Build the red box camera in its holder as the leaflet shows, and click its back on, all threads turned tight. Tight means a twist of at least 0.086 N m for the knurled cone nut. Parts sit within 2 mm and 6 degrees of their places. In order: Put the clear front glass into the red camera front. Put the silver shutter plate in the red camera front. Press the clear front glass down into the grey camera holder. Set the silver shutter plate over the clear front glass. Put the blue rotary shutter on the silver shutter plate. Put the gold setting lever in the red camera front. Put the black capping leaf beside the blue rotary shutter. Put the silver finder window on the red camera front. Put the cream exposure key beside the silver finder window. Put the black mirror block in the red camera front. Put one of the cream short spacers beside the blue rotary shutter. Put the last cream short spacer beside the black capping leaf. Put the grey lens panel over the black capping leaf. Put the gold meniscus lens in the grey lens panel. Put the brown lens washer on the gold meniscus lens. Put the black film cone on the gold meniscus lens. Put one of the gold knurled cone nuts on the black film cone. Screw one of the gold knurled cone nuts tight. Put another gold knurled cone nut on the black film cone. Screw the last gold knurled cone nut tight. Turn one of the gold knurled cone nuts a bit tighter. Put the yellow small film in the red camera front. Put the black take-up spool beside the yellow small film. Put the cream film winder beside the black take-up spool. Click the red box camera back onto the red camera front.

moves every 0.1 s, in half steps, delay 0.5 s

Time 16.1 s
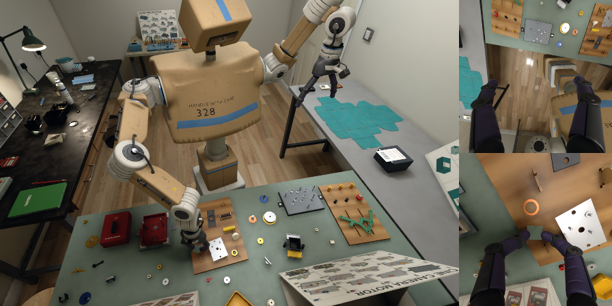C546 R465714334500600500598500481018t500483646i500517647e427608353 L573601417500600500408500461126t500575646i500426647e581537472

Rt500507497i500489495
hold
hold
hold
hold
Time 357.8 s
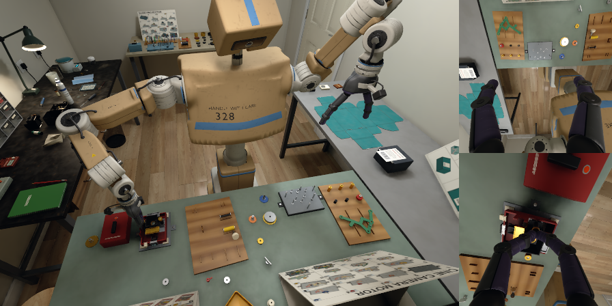C546 R410697355500600500451500587000t500494646i500508647e376607389 L588601390500600500402500481126t500575646i500426647e607537442

R501498504499398498500
R501504504500476500500
R501510502500564500500
R501508502500606500500
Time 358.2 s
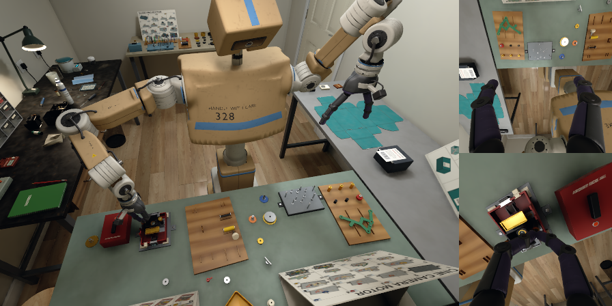C546 R410697355500600500402500522000t500494646i500508647e376607389 L588601390500600500402500480126t500575646i500426647e607537442

R501508502500616500500t500503499i500496499
R501508502500616500500
R501510502500616500500
R501510502500616500500
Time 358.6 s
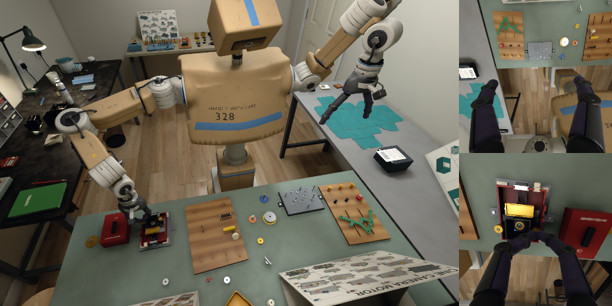C546 R410698355500600500402500481000t500494646i500508647e376606389 L588601390500600500402500480126t500575646i500426647e607537442

R501510504500616500500e502504499
R503512503500618500500e502504499
R503512503500616500500e502506499
R503512503500616500500e502508499
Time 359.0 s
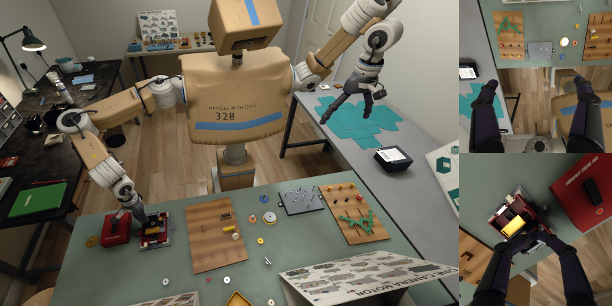C546 R410698355500600500420500560000t500495646i500508647e376607389 L588601390500600500402500480126t500575646i500426647e607537441

R503512503500618500500e502508499
R503514503500616500500e502508499
R503514503500616500500e502508499
R503514503500618500500e503508497
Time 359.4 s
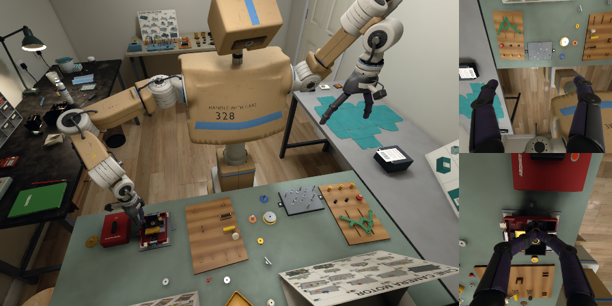C546 R410698355500600500490500600000t500495646i500508646e376608389 L588601390500600500402500481126t500575646i500426647e607536441

R503516500500618500500
R501516502500616500500
R501516502499616498500
R501516502499616498500
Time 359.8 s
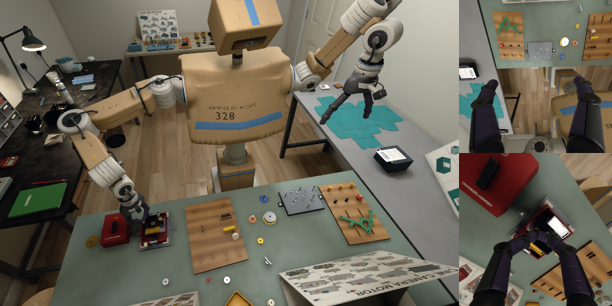C546 R410698355500600500567500574000t500495646i500508646e376608390 L588601390500600500402500480126t500575646i500426647e607537441

R501518502500618497500
R501518502502614499500
R501518502500616500500
R501520502499616498500e502506499
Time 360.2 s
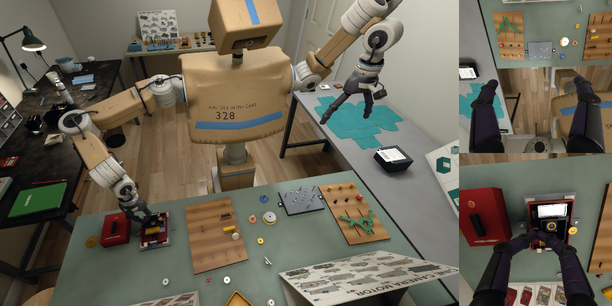C546 R410698355499600500600501499000t500495646i500507646e376609389 L589601390500600500402500481126t500575646i500426647e607537441

R501520502499616498500e502506499
R501520502499618498500e502506499
R501522502499608498500
R501522502499572498500
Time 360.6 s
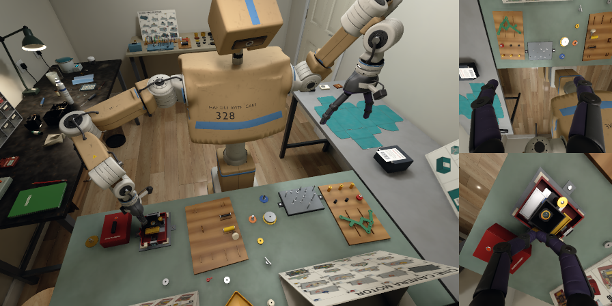C546 R410698355499600500566501425000t500494646i500507646e376610390 L589601390500600500402500480126t500575646i500426647e607537441

hold
hold
hold
R501504502t500502500i500498500
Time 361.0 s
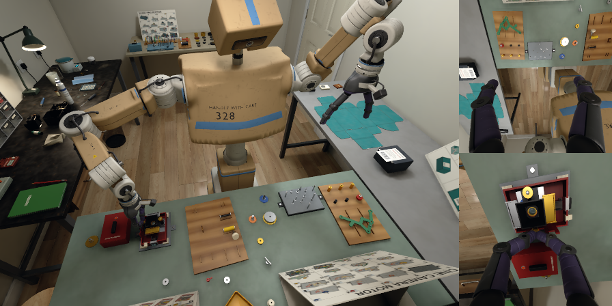C546 R410698355499600500489500401000t500494645i500507646e376610390 L589601390500600500402500480126t500575646i500426647e607537441

R501488502502496499500t500497500i500502500
R501486502500462500500t500491500i500507500
R501490504500424500500t500490500i500508500e500488497
R501494504500404500500e500490497
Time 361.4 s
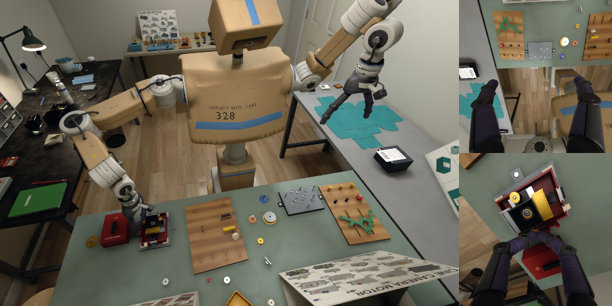C546 R410698355500600500469500405000t500494645i500507646e376610390 L589601390500600500402500480126t500575646i500426647e607537441

R500496503500408500500
R501498502500440500500i500501500
R501498502
R501498502500496500500
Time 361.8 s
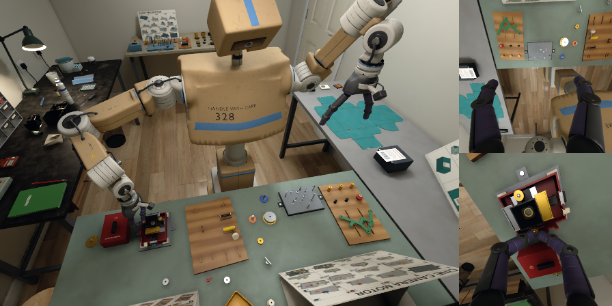C546 R410697355500600500488500401005t500489646i500511646e376610390 L588601389500600501402500480126t500575646i500426647e607537441

hold
hold
R501502504
R500508503
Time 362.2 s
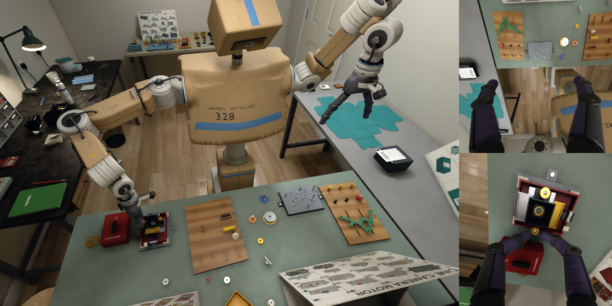C546 R410697355500600500540500408015t500484646i500516647e376608390 L588601390500600500402500480126t500575646i500426647e607537442

R501512502
R501512502
hold
hold
hold
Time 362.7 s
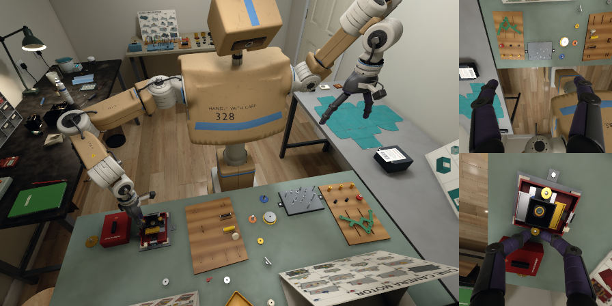C546 R410697355500600500540500408015t500484646i500516647e376609390 L588601390500600500402500480126t500575646i500426647e607537442

Rt500505500i500495500
hold
Rt500502500i500495500
Rt500507497i500490496
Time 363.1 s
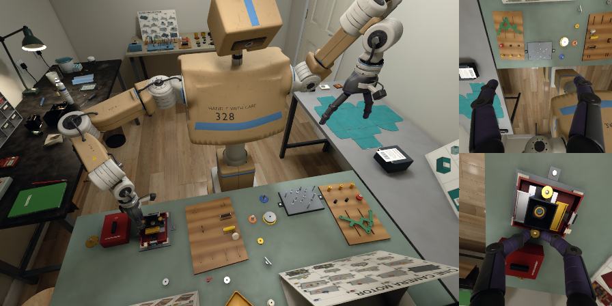C546 R410700355500600500540500408015t500484646i500516647e376610390 L588601390500600500402500480126t500575646i500426647e607537442

R501498502t500520490i500472484
Rt500530482i500458470
Rt500530481i500458469
Rt500525484i500464473
Ri500463473
Rt500526483i500462472
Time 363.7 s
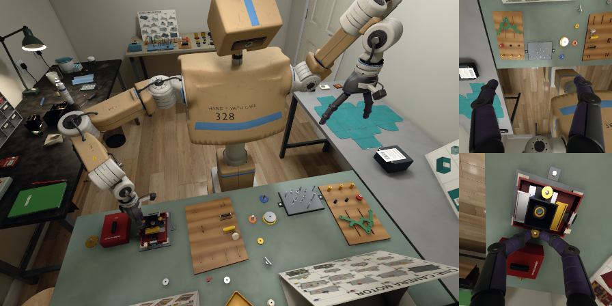C546 R410699355500600500540500408011t500486646i500513647e376609390 L588601390500600500402500480126t500575646i500426647e607537442

Ri500462470
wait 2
R501500504500508500500
R501500504500520500500
R501500504500534500500
R501500504500542500500
R501500504500540500500
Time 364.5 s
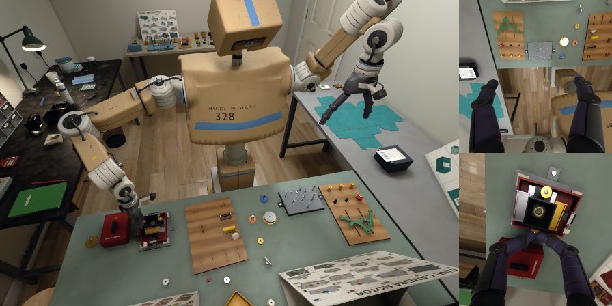C546 R410699355500600500540500408000t500492644i500507644e376609390 L588601390500600500402500480126t500575646i500426647e607537441

R503500503500532500500
R503502503500520500500
hold
hold
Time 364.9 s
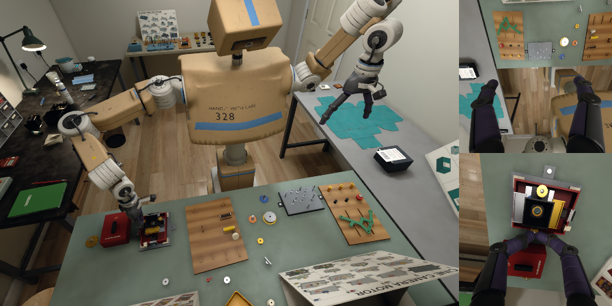C546 R410699355500600500528500404000t500491644i500508644e376610390 L588601390500600500402500480126t500575646i500426647e607537442

hold
hold
R503502503500512500500
R503502503500522500500
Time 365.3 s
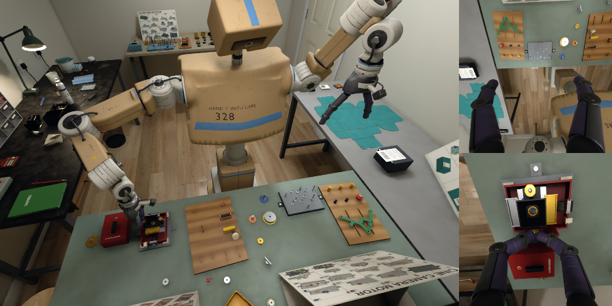C546 R410699355500600500506500400000t500491644i500508644e376610390 L588601390500600500402500480126t500575646i500426647e607537442

R503502503500524500500
R503502503500522500500
R503502503500514500500
hold
hold
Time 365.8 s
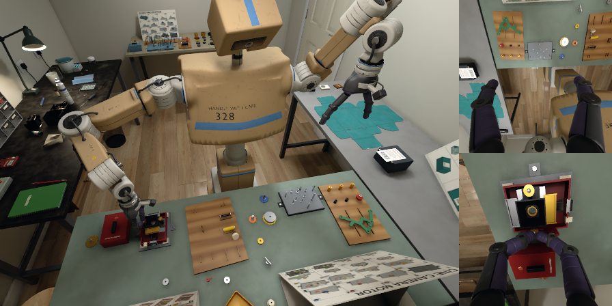C546 R410699355500600500502500400000t500491644i500508644e376610390 L588601390500600500402500480126t500575646i500426647e607537441

hold
hold
R503502503500516500500
R503502503500532500500
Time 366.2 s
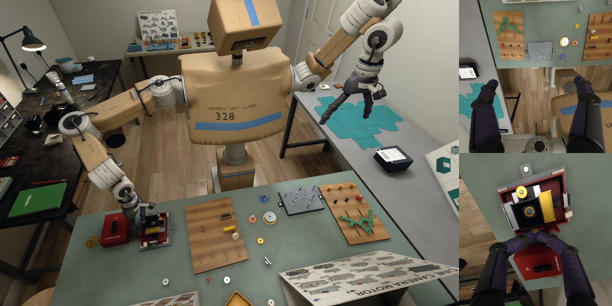C546 R410699355500600500488500401000t500491644i500508644e376610390 L588601390500600500402500480126t500575646i500426647e607537441

R503502503498538501500
R503502503497534500500
R504502502499522498500e502494496
hold
R503502500500502500500
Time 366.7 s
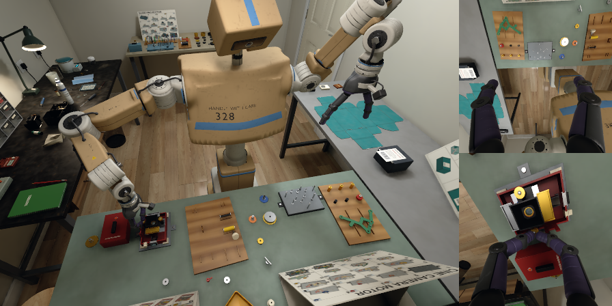C546 R410699355500600501481501402000t500491644i500508644e376610390 L588601390500600500402500480126t500575646i500426647e607537441

hold
hold
hold
Rt500526484i500463473
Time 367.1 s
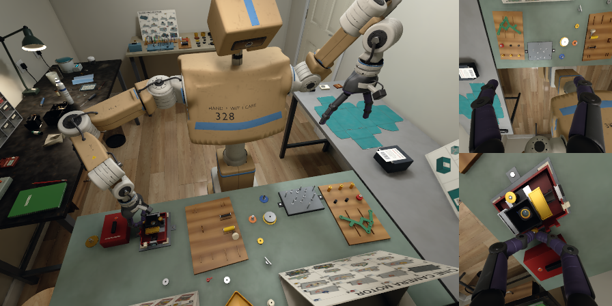C546 R409699355500600500462500407000t500491644i500508644e376610390 L588601390500600500402500480126t500575646i500426647e607537441

Rt500516491i500475485
Rt500501499i500496498
Rt500493502i500508502
Rt500492502i500509502
R504500502t500491503i500511503
Rt500491504i500506502
Rt500490504i500501501
Rt500490504i500499500
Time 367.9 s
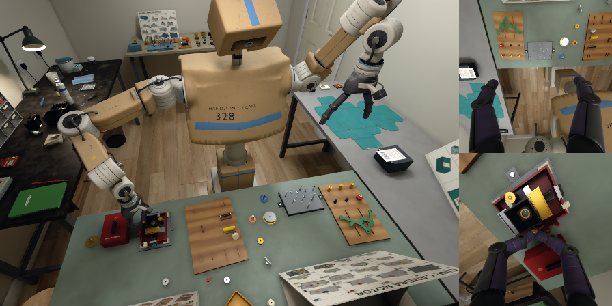C546 R409699355500600500462500407000t500490644i500507644e376609390 L588601390500600500402500480126t500575646i500426647e607537441

Rt500490503
hold
Rt500490503
R504498505
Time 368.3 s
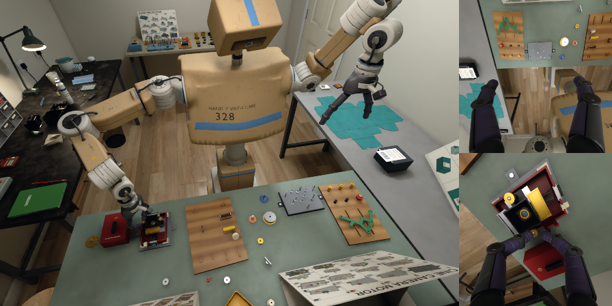C546 R410699354500600500462500408013t500488644i500517647e376609390 L588601390500600500402500480126t500575646i500426647e607537441

R504486505t500490504
R505478506500492500500t500490503
R508480506500472500500
R509486505500450500500t500504499
R511492504500432500500t500507498
R513496503500420500500t500507498e505492491
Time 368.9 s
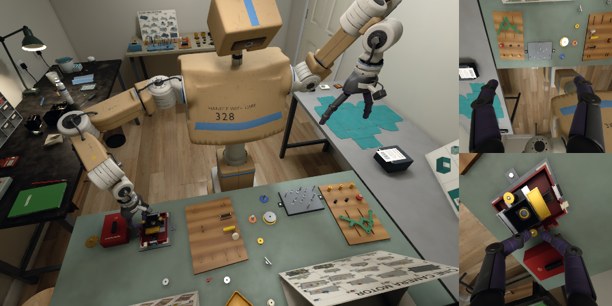C546 R409699354500600500462500408016t500484646i500516647e376609390 L588601389500600500402500480126t500575646i500426647e607537442

R514496504500418500500e507492489
R514496504500418500500t500502499e508496488
R514498507500418500500
R512498505500416500500
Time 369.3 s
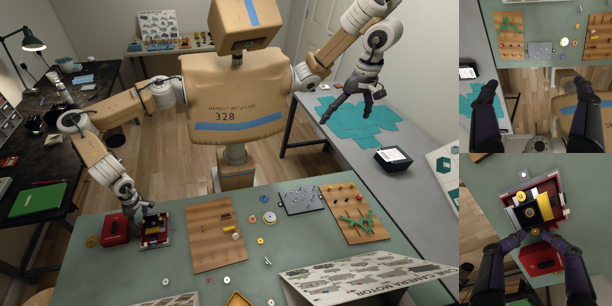C546 R411696355500600500487500401022t500478648i500516647e376608390 L588601390500600500402500480126t500575646i500426647e607537442

R512496505500420500500
R514496504500418500500e507492489
R514498504500416500500e508490488
R514496504500418500500e510494487
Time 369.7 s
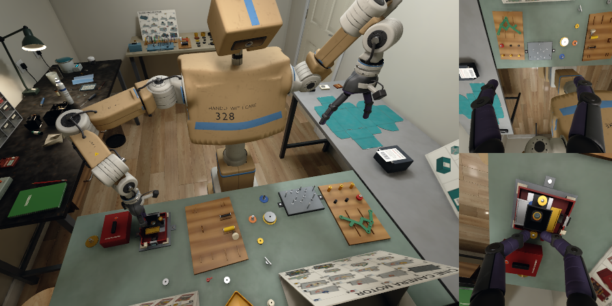C546 R414696356500600500546500411016t500483646i500516647e377607388 L588601390500600500402500481126t500575646i500426647e607537441

R514496504500420500500e510496487
R514498504500418500500
R512498505500416500500
R514496507500418500500
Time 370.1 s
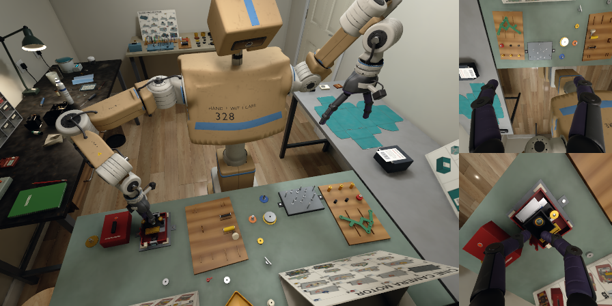C546 R416695356500600500588500453016t500484646i500516647e378607387 L588601390500600500402500480126t500575646i500426647e607537442

R514496504500420500500
R514498504500420500500
R512498505500418500500
R512496505500418500500
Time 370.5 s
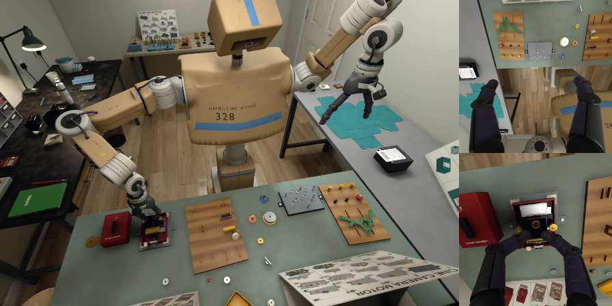C546 R419696356500600500599500511016t500484646i500516647e379605385 L588601390500600500402500480126t500575646i500426647e607537442

R514496504500416500500
R514496504500418500500
R512498505500418500500e510496490
R512498505500420500500e511494488
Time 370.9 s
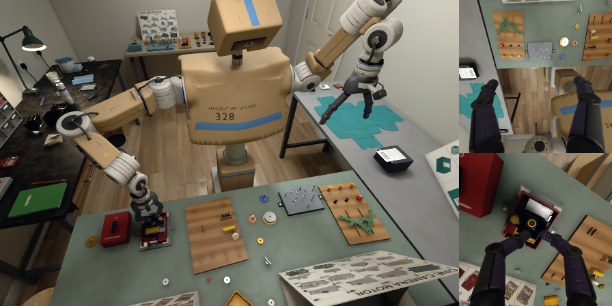C546 R421696357500600500576500565016t500484646i500516647e380606383 L588601390500600500402500480126t500575646i500426647e607537442

R514498504500420500500e511496488
R512500505499424498500e506496492
R509504505499444498500e506504495
R505506503500464500500e508508494
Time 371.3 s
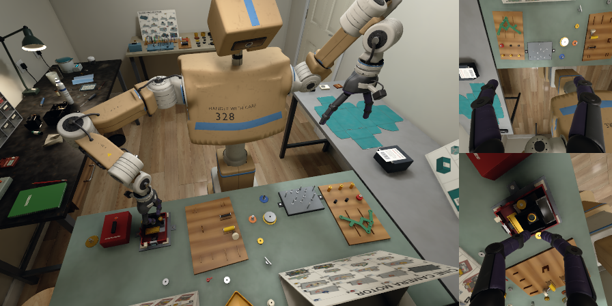C546 R424695358500600501525499597016t500484646i500516647e382606382 L588601390500600500402500480126t500575646i500426647e607537442

R503502503500484500500
hold
R501496502
R501498502498500501500
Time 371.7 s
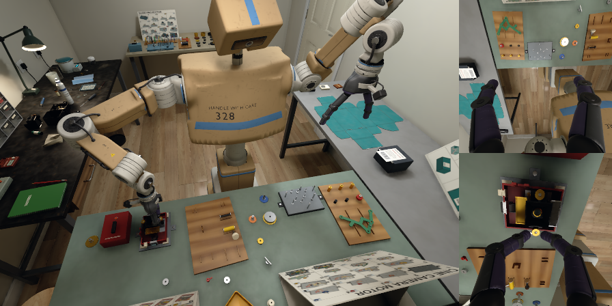C546 R426696358500600500470500595016t500484646i500516647e383605380 L588601390500600500402500481126t500575646i500426647e608536441

hold
hold
R501502502
R501506502
R501508502
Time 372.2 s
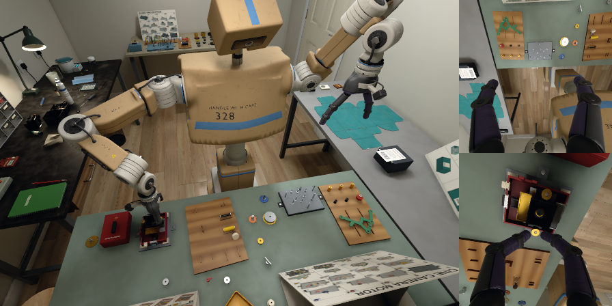C546 R427697358500600500460500592016t500484646i500516647e384606380 L588601390500600500402500480126t500575646i500426647e608536441

R503508503
R503504503
R501500502
hold
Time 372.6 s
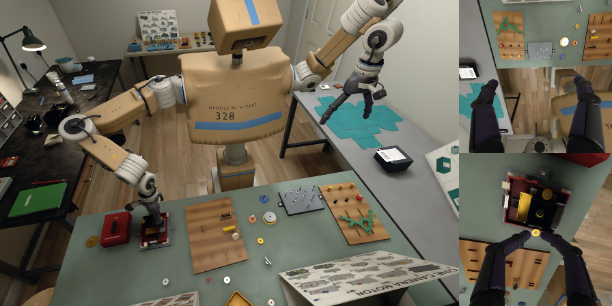C546 R427697358500600500460500592016t500484646i500516647e384606380 L588601390500600500402500480126t500575646i500426647e608536441

hold
Rt500504500
hold
Rt500504500
